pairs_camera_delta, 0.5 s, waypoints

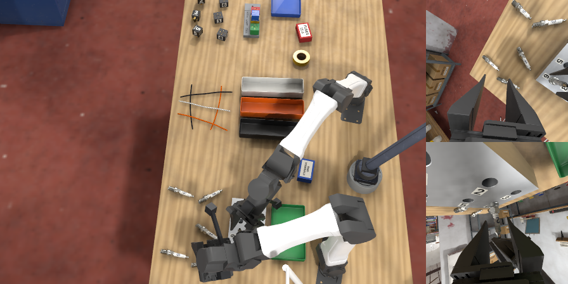R 74 257 1555, -56 80 23, 71 60 -36, 40. L -31 275 1478, -47 20 86, 87 -5 48, 45. Camera 1553, -2 -49 -87

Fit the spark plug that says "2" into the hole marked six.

R: position x=+20 y=-63 z=-67 rotation rx=-0.9 ry=-0.6 rz=+0.4 | L: position x=+0 y=+0 z=+0
